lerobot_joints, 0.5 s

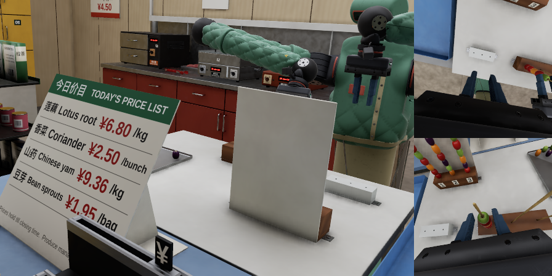R joints 115 51 -112 133 53 -77 -86, 702 -179 188, 70 -6 -71, -8 -100 0, 40. L joints 107 33 -90 102 -74 96 -121, 745 59 290, 0 0 -100, -16 -99 0, 28. Torso joints 611. Base. Camera 1923 207 476, -84 -46 -28, -49 87 5
{"right_j1.pos": 114.7, "right_j2.pos": 50.5, "right_j3.pos": -112.2, "right_j4.pos": 133.3, "right_j5.pos": 52.8, "right_j6.pos": -76.6, "right_j7.pos": -85.7, "right_grip.pos": 36, "left_j1.pos": 107.4, "left_j2.pos": 33.4, "left_j3.pos": -90.3, "left_j4.pos": 101.6, "left_j5.pos": -74.4, "left_j6.pos": 95.9, "left_j7.pos": -120.5, "left_grip.pos": 25, "t1.pos": 610.6, "forward.pos": 0.0, "left.pos": 0.0, "turn_left.pos": 0.0}

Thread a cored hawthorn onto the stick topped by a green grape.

{"right_j1.pos": 116.1, "right_j2.pos": 51.0, "right_j3.pos": -111.8, "right_j4.pos": 135.5, "right_j5.pos": 54.2, "right_j6.pos": -78.0, "right_j7.pos": -84.9, "right_grip.pos": 36, "left_j1.pos": 107.4, "left_j2.pos": 33.4, "left_j3.pos": -90.3, "left_j4.pos": 101.6, "left_j5.pos": -74.4, "left_j6.pos": 95.8, "left_j7.pos": -120.5, "left_grip.pos": 25, "t1.pos": 610.9, "forward.pos": 0.0, "left.pos": 0.0, "turn_left.pos": 0.0}
